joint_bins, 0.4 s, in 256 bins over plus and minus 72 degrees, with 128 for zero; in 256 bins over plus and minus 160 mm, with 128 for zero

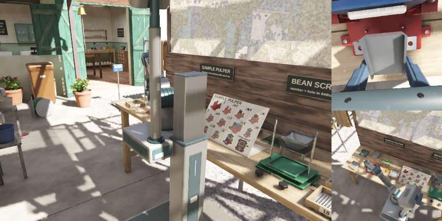R joints 15 56 -15 71 12 53 61, 649 -264 105, 0 -6 -100, -100 2 0, 55. Torso joints 570. Base. Camera -954 702 652, 78 -54 -31, -57 -82 0

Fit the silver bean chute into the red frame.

128 131 129 126 128 127 127 105 128 128 128 128
